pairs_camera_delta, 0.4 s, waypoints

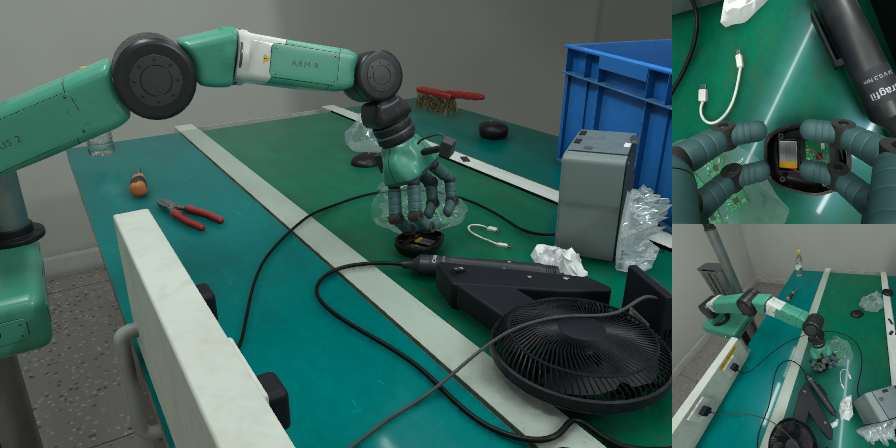R 156 0 963, 42 85 32, -56 52 -65, 24, tips 18 -20 131, 18 20 131, -18 20 131, -18 -20 131. Camera 420, -4 -92 -39

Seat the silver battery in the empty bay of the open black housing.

position x=+0 y=-13 z=-5 grip=+1 thumb thumb_x=+0 thumb_y=-1 thumb_z=+0 index index_x=+0 index_y=+0 index_z=+0 middle middle_x=+0 middle_y=+0 middle_z=+0 ring ring_x=+0 ring_y=+0 ring_z=+0
